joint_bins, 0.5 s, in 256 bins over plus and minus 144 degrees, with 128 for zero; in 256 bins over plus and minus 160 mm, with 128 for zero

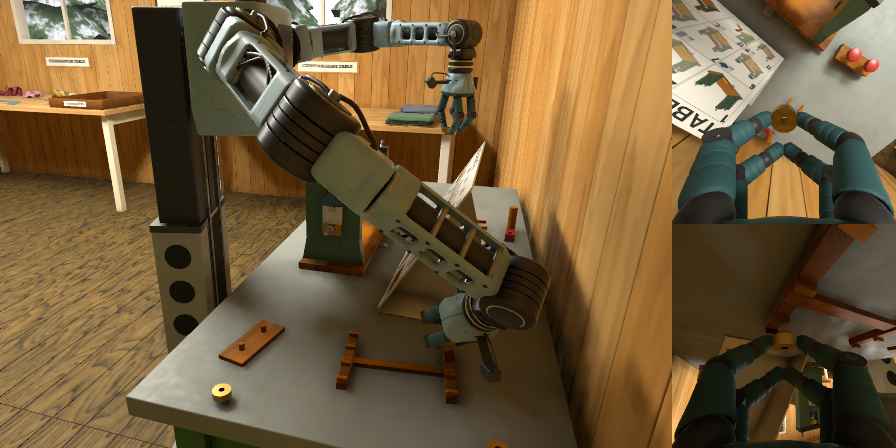R joints 56 62 -93 59 -42 76 -38, 407 -352 55, -17 69 -70, -97 -25 0, 21, tips 19 -18 131, 19 19 131, -19 6 127, -19 -6 127. L joints 101 45 -99 90 -83 89 155, 521 216 285, 0 0 -100, -34 94 0, 20, tips 18 18 130, 19 -18 131, -19 -7 127, -19 6 127. Torso joints 765. Base. Camera 245 -998 481, -2 93 -36, 100 2 1

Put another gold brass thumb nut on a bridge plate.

126 125 128 124 129 128 126 1 128 129 128 128 128 128 128 127 128 128 129 128 128 128 128 128 128 128 128 13 128 128 128 128 128 128 128 128 128 128 128 128 128 128 128 128
